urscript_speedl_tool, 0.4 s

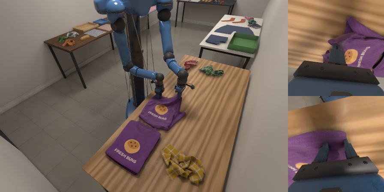R 109 976 1029, 0 100 0, 55 0 84, 50. L 265 861 896, 0 100 1, -57 1 -82, 2. Base. Camera 1798, -3 68 73, 100 4 0

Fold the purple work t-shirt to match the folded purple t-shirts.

speedl(in_tool([0.000, -0.001, 0.007, 0.00, 0.00, 0.00]), a=5) # right
rq_move(120) # right
speedl(in_tool([0.000, 0.000, 0.000, 0.00, 0.00, 0.00]), a=5) # left
rq_move(255) # left
set_base([0.000, 0.000, 0.000])
